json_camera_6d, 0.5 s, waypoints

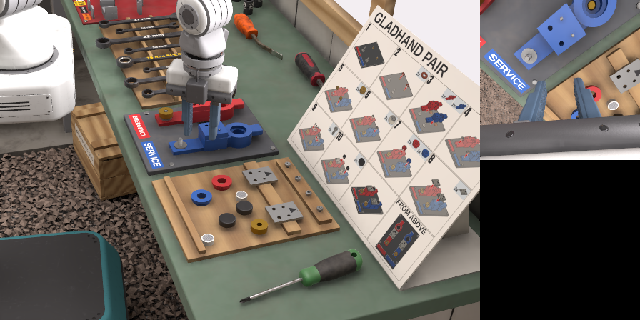R -69 -53 1286, -6 82 57, 98 17 -14, 34. Base. Camera 775, 5 -82 -57
{"arm": {"position": [-0.069, -0.053, 1.286], "rotation": [0.212, -0.550, 0.808, 0.976, 0.166, -0.143], "gripper": 0.034}, "base": [0.000, 0.000, 0.000]}

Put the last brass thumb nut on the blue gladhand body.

{"arm": {"position": [-0.032, -0.014, 1.233], "rotation": [-0.535, -0.503, 0.679, 0.844, -0.271, 0.464], "gripper": 0.034}, "base": [0.000, 0.000, 0.000]}
